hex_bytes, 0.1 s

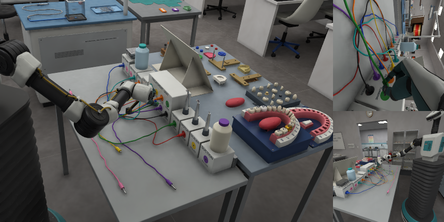R 22 896 1360, 60 71 36, -51 -1 86, 2, tips 15 34 124, 16 58 125, 7 45 63, -10 44 55, -22 42 50. Base. Camera 1022, 5 57 82, 100 -9 0

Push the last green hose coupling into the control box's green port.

80D7EF82E80F7FE809FFF7FB7E880C7FB81C80C800800800800800800800800800800800800
